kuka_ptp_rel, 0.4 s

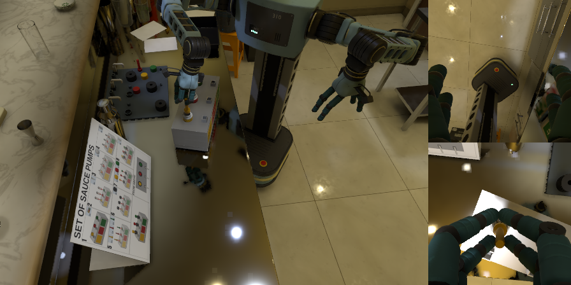R joints 109 22 -103 82 -89 91 13, 559 -123 239, 21 -22 -95, -72 -70 0, 0, tips 18 -8 130, 19 6 129, -19 12 131, -19 -12 131. L joints 126 72 -100 99 -75 112 -15, 422 380 337, 0 0 -100, 73 -69 0, 112, tips 19 66 131, 19 -66 131, -19 -66 131, -19 66 131. Torso joints 689. Base. Camera 1162 379 1000, -52 -31 -80, -51 86 0

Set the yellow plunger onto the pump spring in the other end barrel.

R: PTP_REL {A1 -0.11, A2 0.08, A3 -0.07, A4 -0.30, A5 -0.10, A6 -0.12, A7 -0.36}
R: SET_thumb({thumb_x 0.0, thumb_y -2.8, thumb_z 0.7})
R: SET_index({index_x 0.0, index_y 4.9, index_z 1.7})
R: SET_middle({middle_x 0.0, middle_y 4.5, middle_z 1.7})
R: SET_ring({ring_x 0.0, ring_y -4.5, ring_z 1.3})
L: PTP_REL {A1 -0.02, A2 -0.03, A3 -0.01, A4 -0.05, A5 -0.01, A6 -0.01, A7 -0.03}
